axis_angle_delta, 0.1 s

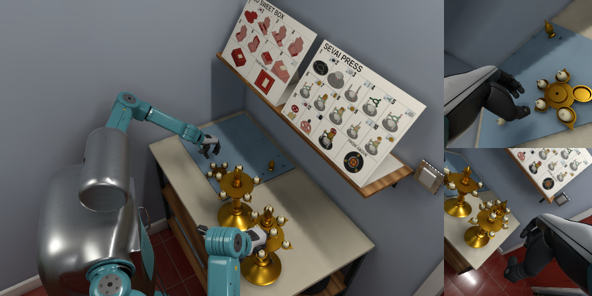R 428 -203 418, 0 0 -100, 90 44 0, 31, tips 16 15 107, 16 78 107, 6 43 74. L 465 514 82, 1 1 -100, -88 -47 -1, 30, tips 15 -24 124, 24 -69 126, 7 -68 125. Base. Camera 239 -687 1347, 16 69 -71, 97 -23 -1

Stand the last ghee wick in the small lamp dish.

right position: 0.0 0.0 0.0; gripper: 3.0; thumb: 0.0 0.0 0.0; index: 0.0 0.0 0.0; middle: 0.0 0.0 0.0
left position: -1.1 4.4 1.9; rotation: 0.03 0.11 -0.99 4.5; gripper: 3.8; thumb: 0.0 0.3 0.0; index: -0.1 -0.4 -0.1; middle: 0.0 -0.4 0.0
base: 0.0 0.0 0.0
